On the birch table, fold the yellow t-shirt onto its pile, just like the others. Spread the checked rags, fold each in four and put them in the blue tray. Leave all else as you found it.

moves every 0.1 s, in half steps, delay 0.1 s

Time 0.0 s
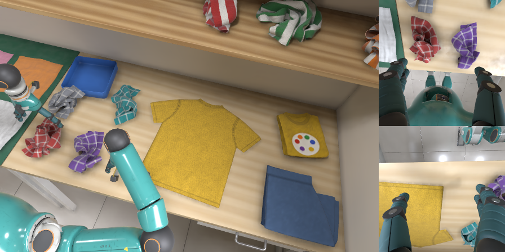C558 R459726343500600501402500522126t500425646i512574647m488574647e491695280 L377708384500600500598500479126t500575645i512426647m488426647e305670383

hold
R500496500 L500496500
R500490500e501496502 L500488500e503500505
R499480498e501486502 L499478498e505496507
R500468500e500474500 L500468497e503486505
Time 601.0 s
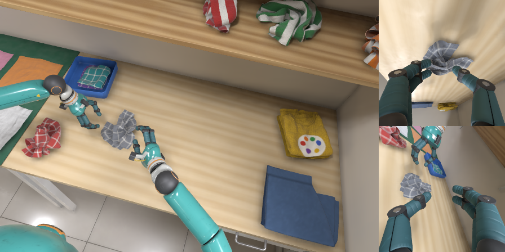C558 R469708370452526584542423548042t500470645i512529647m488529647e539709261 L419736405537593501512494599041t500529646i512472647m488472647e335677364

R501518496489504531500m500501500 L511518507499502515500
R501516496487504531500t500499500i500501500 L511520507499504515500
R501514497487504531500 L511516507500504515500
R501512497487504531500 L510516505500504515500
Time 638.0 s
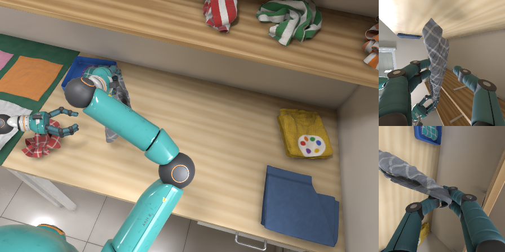C558 R454658395514561578498421562000t500498645i512504648m488504647e503658317 L404717390596518521478500598043t500531646i512470647m488471647e284703337

hold
hold
hold
hold
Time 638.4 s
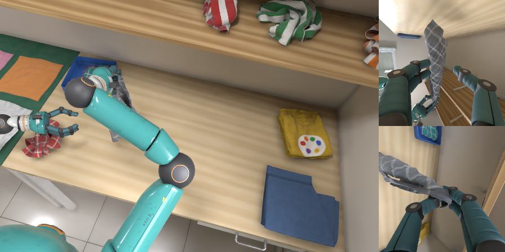C558 R454658395514561578498421562000t500498645i512504648m488504647e503658317 L403717390596518521478500598043t500531646i512470647m488471647e284703337

hold
hold
hold
hold
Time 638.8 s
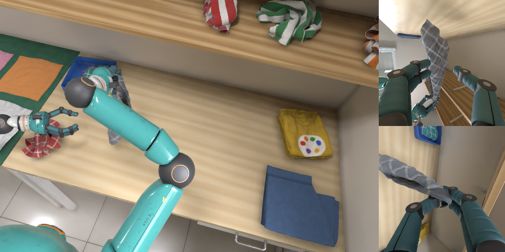C558 R454658395514561578498421562000t500498645i512504648m488504647e503658317 L403717390596518521478500598043t500531646i512470647m488471647e284703337

hold
hold
hold
hold
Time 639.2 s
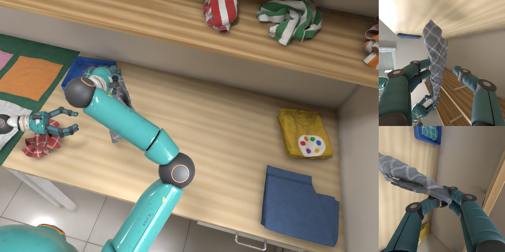C558 R454658395514561578498421562000t500498645i512504648m488504647e503658317 L403717390596518521478500598043t500531646i512470647m488471647e284703337

hold
hold
hold
hold
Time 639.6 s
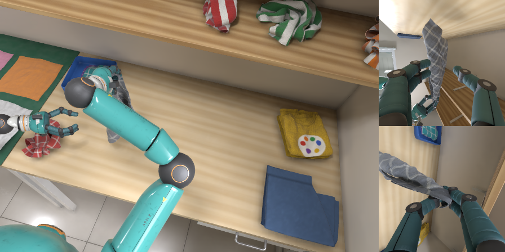C558 R454658395514561578498421562000t500498645i512504648m488504647e503658317 L403717390596518521478500598043t500531646i512470647m488471647e284703337

hold
hold
hold
hold
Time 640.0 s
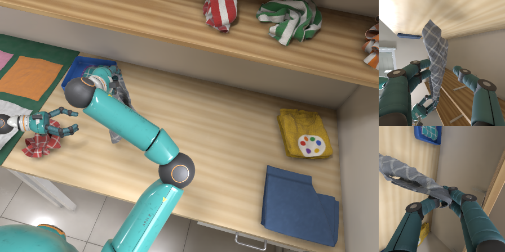C558 R454658395514561578498421562000t500498645i512504648m488504647e503658317 L403717390596518521478500598043t500531646i512470647m488471647e284703337

hold
hold
hold
hold
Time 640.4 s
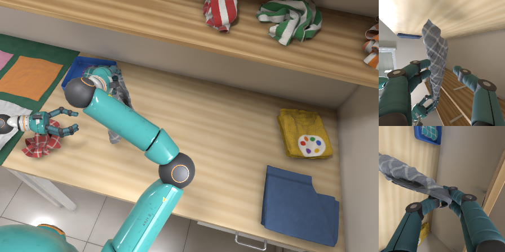C558 R454658395514561578498421562000t500498645i512504648m488504647e503658317 L403717390596518521478500598043t500531646i512470647m488471647e284703337

hold
hold
hold
hold
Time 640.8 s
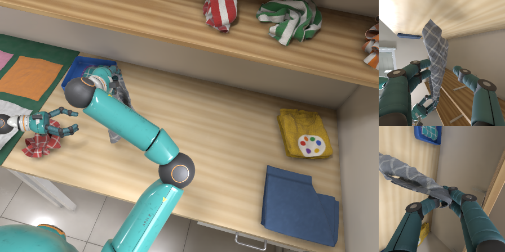C558 R454658395514561578498421562000t500498645i512504648m488504647e503658317 L403717390596518521478500598043t500531646i512470647m488471647e284703337

hold
hold
hold
hold
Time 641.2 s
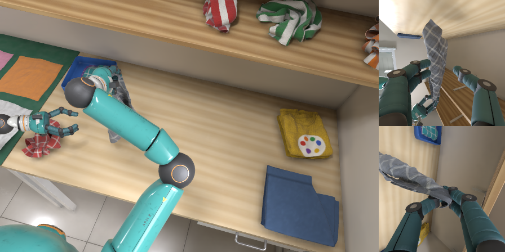C558 R454658395514561578498421562000t500498645i512504648m488504647e503658317 L403717390596518521478500598043t500531646i512470647m488471647e284703337

hold
hold
hold
hold
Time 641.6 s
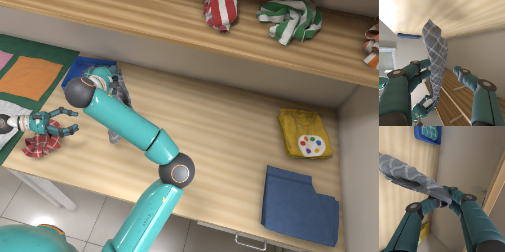C558 R454658395514561578498421562000t500498645i512504648m488504647e503658317 L403717390596518521478500598043t500531646i512470647m488471647e284703337

hold
hold
hold
R498502501500504500500
R496502501499508498500 L501498497500498500500
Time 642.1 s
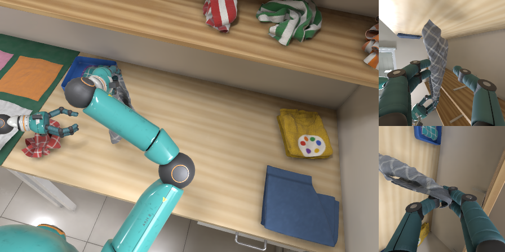C558 R454658395514561578498421562000t500498645i512504648m488504647e502658317 L404717390596518521478500598043t500531646i512470647m488471647e284703337

R494502502501510497500 L501494497
R492504501502512499500 L501492497501498497500
R492506501500514500500 L501494497
R490504503500514500500 L501494497
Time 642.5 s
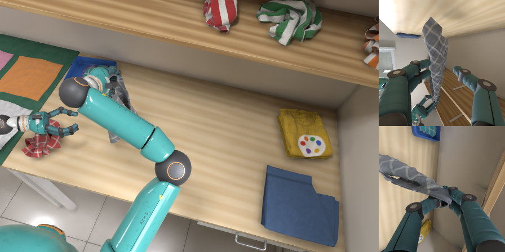C558 R452659395520561577503421561000t500498645i512504648m488503647e499657319 L404716389596517523477500597043t500531646i512470647m488471647e284702337

R490504503500516500500 L501492497500498500500
R490506503499518498500 L503490497t500499500i500501500
R490506501499518498500 L503490497499498498500
R490506501500520500500 L503492497499498498500
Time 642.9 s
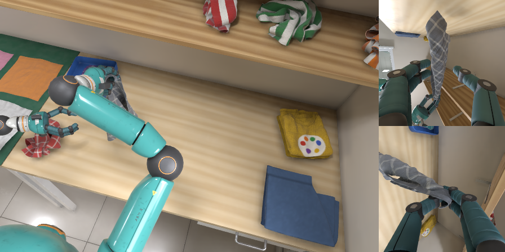C558 R451660396530561574510421561000t500499645i512504648m488503647e492655322 L404714389596517524476500597043t500531646i512471647m488471647e284700337

R489508504500520500500e468482506 L503492495500498500500
R487508504500520500500e468472500 L503490497502496499500m500501500
R488506502500520500500e465472501 L503490497
R488506502499520498500e463476502 L503490495499498498500
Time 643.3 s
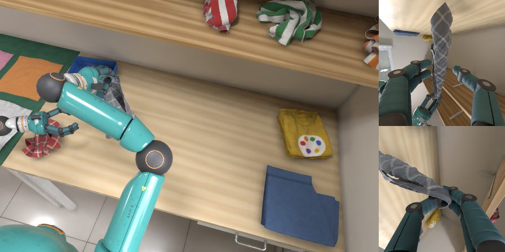C558 R449661396540561568519421559000t500499645i512504648m488503647e485651323 L405712388595516526474500596042t500530646i512471647m488471647e284697337

R489508504499520498500e465474496 L503490497499498498500
R489508504500520500500e461474498 L503490497t500499500i500501500
R490506501500518500500e463482502 L503490497500498500500
R490506501500518500500e465490503 L503492497
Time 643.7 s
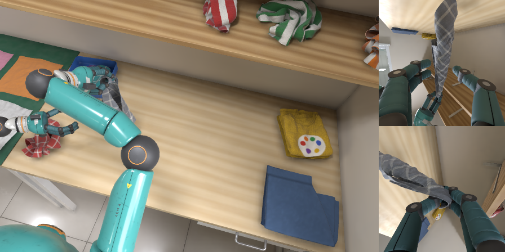C558 R447662397549561563526421556000t500499645i512504648m488503647e479647322 L406710387595515527473500596042t500530646i512471647m488471647e284695337

R490506503500516500500e465490503 L503492497500498500500
R490504503502516499500e466490500 L501492497501496497500m500501500
R492502502502514499500 L501494497
R494506502499512498500 L501496497
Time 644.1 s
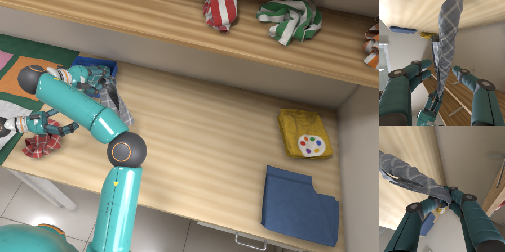C558 R445663397557560556533421552000t500499645i512504648m488503647e471644323 L406708387595514529471500596041t500529646i512472647m488471647e284692337

R494504502500510500500 L501494497
R494502502500508500500e479496500 L501496497
R498500501500506500500e487494498 L502496499500498500500
Re495496497 L500498500
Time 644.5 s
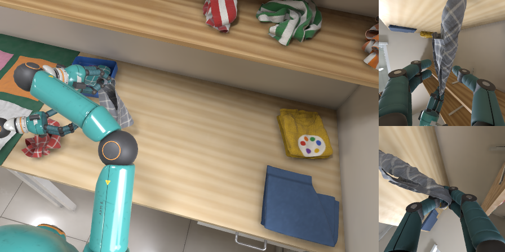C558 R444664397561560551537421549000t500499644i512504648m488503647e466644323 L406707386595514530470500595040t500529646i512472647m488472647e284690337

hold
hold
hold
hold
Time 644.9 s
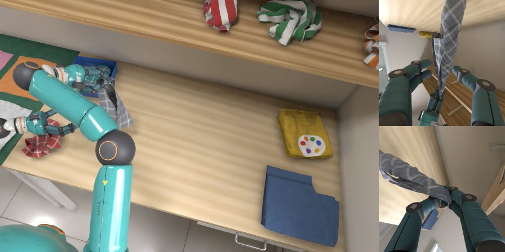C558 R444664397561560551537421549000t500499644i512504648m488503647e466644323 L406707386594514530469500595040t500529646i512472647m488472647e284690337

hold
hold
hold
hold
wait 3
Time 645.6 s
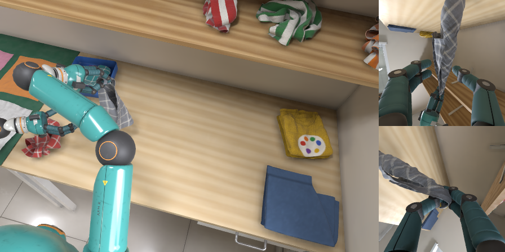C558 R444664397561560551537421549000t500499644i512504648m488503647e466644323 L406707386594514530470500595040t500529646i512472647m488472647e284690337

hold
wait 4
L507494502
L512490505
L516486505499502498500
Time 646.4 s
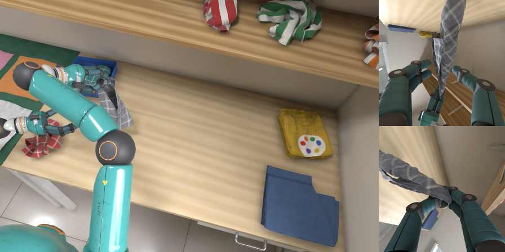C558 R444664397561560551537421549000t500499644i512504648m488503647e466644323 L407706387594514530470500595040t500529646i512472647m488472647e285689338

L518482505
L523480505501500497500
L525480507
L525480507501500497500
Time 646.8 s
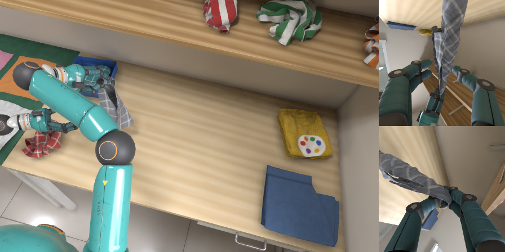C558 R444664397561560551537421549000t500499644i512504648m488503647e466644323 L412702388595512530470500595040t500529646i512472647m488472647e288686342

L527480504
L528482503499500498500
L528482503
L528484502
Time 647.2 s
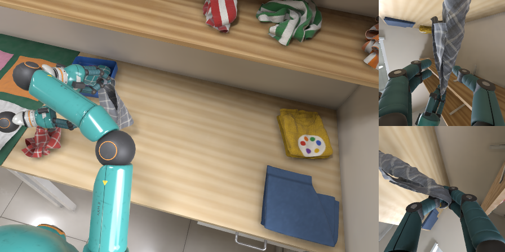C558 R444664397561560551537421549000t500499644i512504648m488503647e466644323 L418698389595511529470500596040t500529646i512472647m488472647e293681346

L527486500
L525488498
L523490499
L520492498
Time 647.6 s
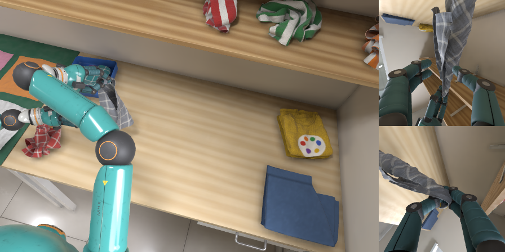C558 R444664397561560551537421549000t500499644i512504648m488503647e466644323 L423695389595511529470500596040t500529646i512472647m488472647e298676349

L518494498
L516494497
L512494498
L508498499
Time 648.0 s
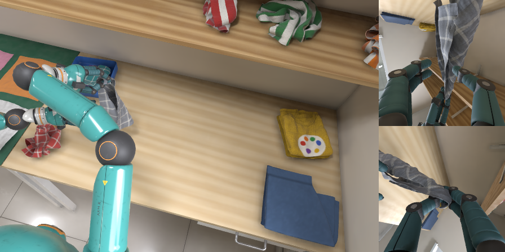C558 R444664397561560551537421549000t500499644i512504648m488503647e466644323 L427694388595511529470500596040t500529646i512472647m488472647e301674351

hold
hold
hold
L502500499
L506500498
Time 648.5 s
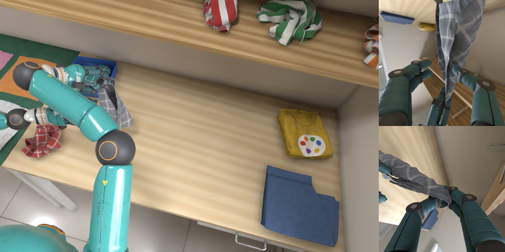C558 R444664397561560551537421549000t500499644i512504648m488503647e466644323 L428694388595511529470500595040t500529646i512472647m488472647e302673351

L510500499
L512500498502500499500
L513500500
L515502500
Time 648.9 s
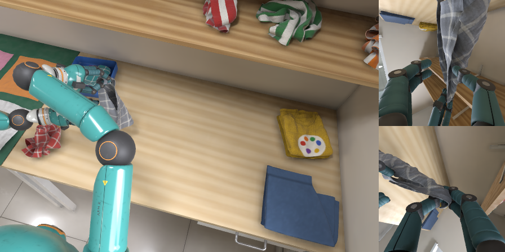C558 R444664397561560551537421549000t500499644i512504648m488503647e466644323 L430694388595510530470500595040t500529646i512472647m488472647e304673352

L516502499
L516504497
L514504498
L514502498
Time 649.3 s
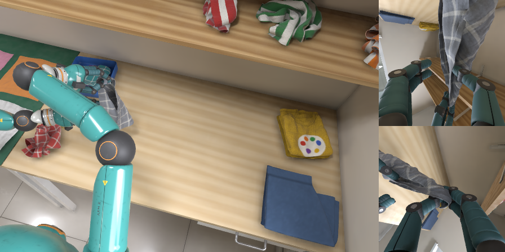C558 R444664397561560551537421549000t500499644i512504648m488503647e466644323 L434695387595510530470500595040t500529646i512472647m488472647e307673354

L515502500
L513504500
L510506499
L508504499
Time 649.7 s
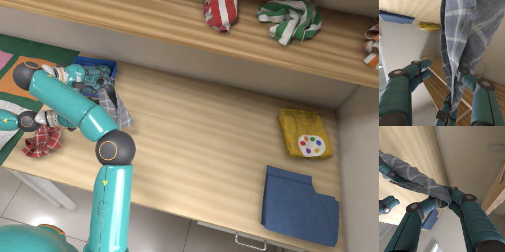C558 R444664397561560551537421549000t500499644i512504648m488503647e466644323 L437695387595510529470500596040t500529646i512472647m488472647e310672355

hold
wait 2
L500502500
L501506502
L501508502
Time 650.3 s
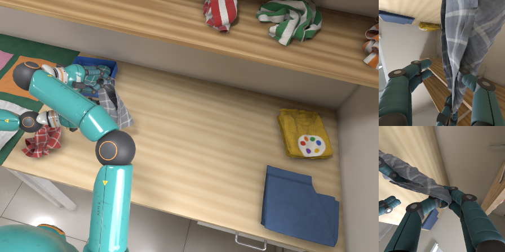C558 R444664397561560551537421549000t500499644i512504648m488503647e466644323 L437696387595510530470500595040t500529646i512472647m488472647e310673356

L501508502
L501508502500498500500
L501510504
L501512502
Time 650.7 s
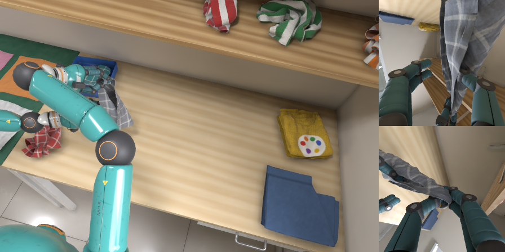C558 R444664397561560551537421549000t500499644i512504648m488503647e466644323 L437698388595510530469500595040t500529646i512472647m488472647e311674356

L499514503
L498516501
L500516500t500499500i500501500
L500518500
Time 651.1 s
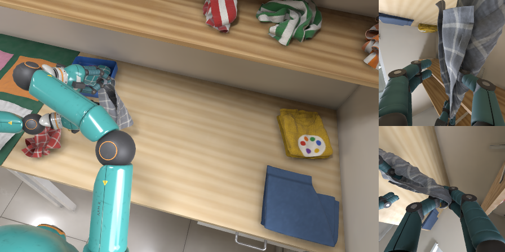C558 R444664397561560551537421549000t500499644i512504648m488503647e466644323 L437701388595510530469500595040t500529646i512472647m488472647e310677357

L498518501t500498500m500501500
L498520501t500499500
L498522501i500501500
L500522500
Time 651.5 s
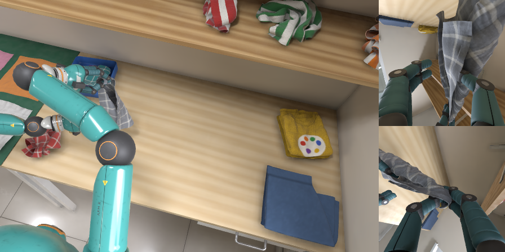C558 R444664397561560551537421549000t500499644i512504648m488503647e466644323 L437704388595510530469500595038t500528646i512473647m488473647e310680357

L500520500
L500520500e501512502
L498520501m500501500e498512501
L498520501e503514501
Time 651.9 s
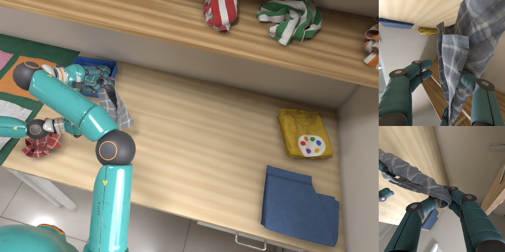C558 R444664397561560551537421549000t500499644i512504648m488503647e466644323 L437709388595510530469500595038t500528646i512473647m488473647e310684357

L498518501
R500502500 L500516500
L500516500t500498500i500501500m500501500
L500514500t500499500
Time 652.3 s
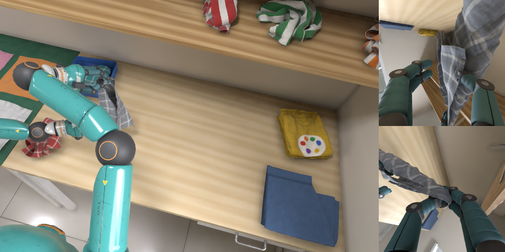C558 R444664397561560551537421549000t500499644i512504648m488503647e466644323 L437713388595510530469500595037t500528646i512473647m488474647e310687358

L497514499
L497512499
L500510500
L500510500
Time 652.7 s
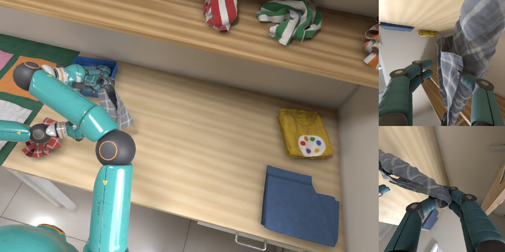C558 R444664397561560551537421549000t500499644i512504648m488503647e466644323 L436716388595510530469500595035t500527646i512474647m488474647e310690358

L500508500
hold
hold
hold
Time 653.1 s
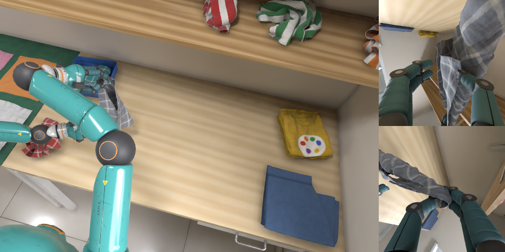C558 R444664397561560551537421549000t500499644i512504648m488503647e466644323 L436717389595510530469500595035t500527646i512474647m488474647e310691358

L499500503t500497500i500502500m500502500
L498500507t500491498i500506499m500506499
L499502509t500495500i500505500m500505500
L498502507t500495500i500505500m500505500
L498500507i500504500m500504500
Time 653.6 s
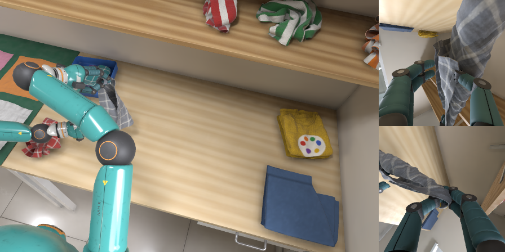C558 R444664397561560551537421549000t500499644i512504648m488503647e466644323 L436718390595510530469500595024t500520645i512479646m488479647e310692357

L498498507t500496500i500505500m500505500
L498500507t500496500i500505500m500505500
L499500509t500495500i500504500m500505500
L499500509t500496500i500505500m500505500
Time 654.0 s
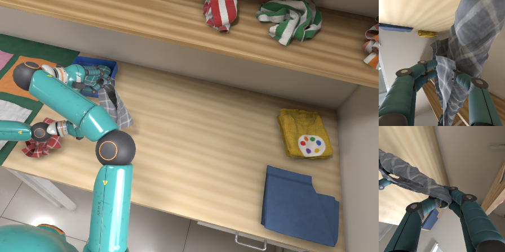C558 R444664397561560551537421549000t500499644i512504648m488503647e466644323 L436717392595510530469500595014t500515645i512485646m488485647e310693357

L498500507t500496500i500505500m500505500
L498502507t500496500i500505500m500505500
L498500507t500496500i500505500m500505500
L499500504t500496500i500505500m500505500
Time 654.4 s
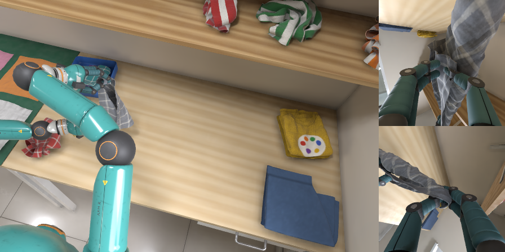C558 R444664397561560551537421549000t500499644i512504648m488503647e466644323 L435718393595510530470500595004t500511645i512490646m488490647e309694357

Lt500496500i500505500m500505500
Lt500496500i500505500m500505500
Lt500495500i500505500m500506500
Lt500494499i500506499m500506499
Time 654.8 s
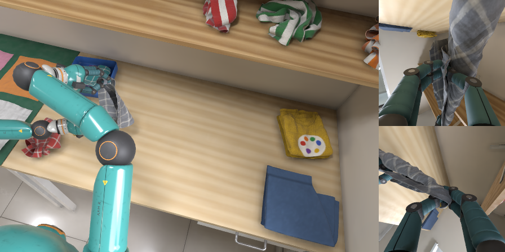C558 R444664397561560551537421549000t500499644i512504648m488503647e466644323 L435717393595510530469500595000t500508646i512494648m488494648e309694357

Lt500493497i500506497m500506497
Lt500482490i500515492m500516492
L500500500498500501500t500472483i500523488m500524487
Lt500470480i500525486m500526485
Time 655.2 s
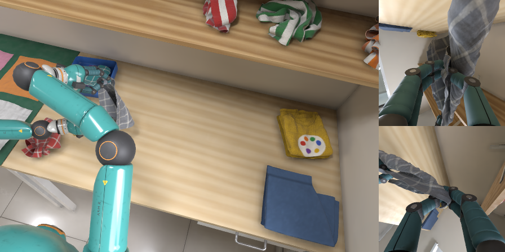C558 R444664397561560551537421549000t500499644i512504648m488503647e466644323 L435717393595510530469500595000t500505645i512496646m488497647e309694357

Lm500524486
hold
hold
hold
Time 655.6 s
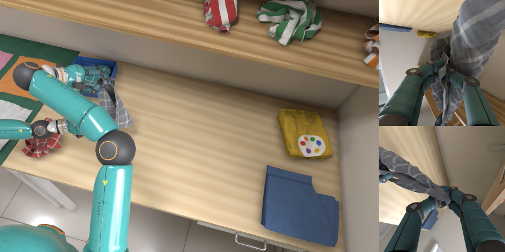C558 R444664397561560551537421549000t500499644i512504648m488503647e466644323 L435717393595511530469500595000t500505645i512497646m488498647e309694357

hold
hold
hold
hold
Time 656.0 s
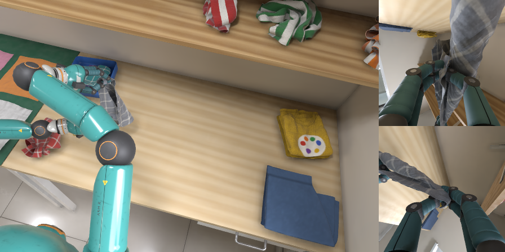C558 R444664397561560551537421549000t500499644i512504648m488503647e466644323 L435717393595511530469500595000t500505645i512497646m488498647e309694357

hold
hold
hold
hold
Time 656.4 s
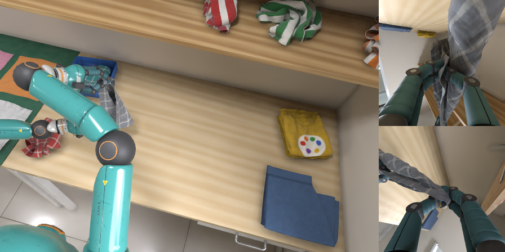C558 R444664397561560551537421549000t500499644i512504648m488503647e466644323 L435717393595511530469500595000t500505645i512497646m488498647e309694357

hold
hold
hold
hold
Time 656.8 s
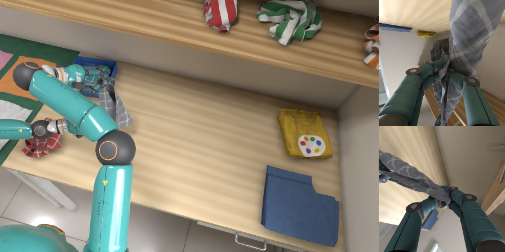C558 R444664397561560551537421549000t500499644i512504648m488503647e466644323 L435717393595511530469500595000t500505645i512497646m488498647e309694357

hold
hold
hold
hold
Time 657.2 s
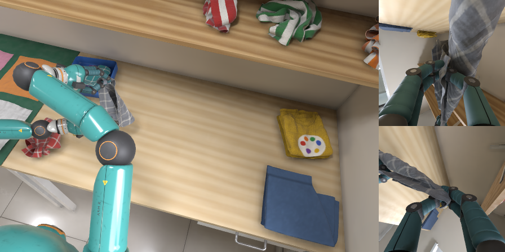C558 R444664397561560551537421549000t500499644i512504648m488503647e466644323 L435717393595511530469500595000t500505645i512497646m488498647e309694357

hold
hold
hold
hold
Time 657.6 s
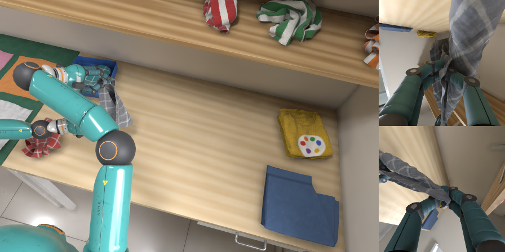C558 R444664397561560551537421549000t500499644i512504648m488503647e466644323 L435717393595511530469500595000t500505645i512497646m488498647e309694357

hold
hold
Le497518497
hold
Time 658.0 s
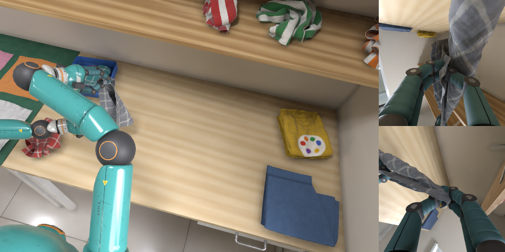C558 R444664397561560551537421549000t500499644i512504648m488503647e466644323 L435717393595511530469500595000t500505645i512497646m488498647e309695357

Le494530496
L500500500
Le496526495
L500496500501500497500
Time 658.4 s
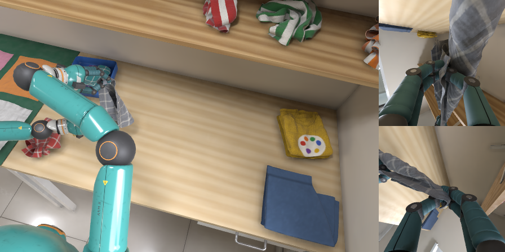C558 R444664397561560551537421549000t500499644i512504648m488503647e466644323 L435717393595511530469500595000t500505645i512497646m488498647e308700356

Le496524495
Le499520496
Le499518496
L500498500e499518496
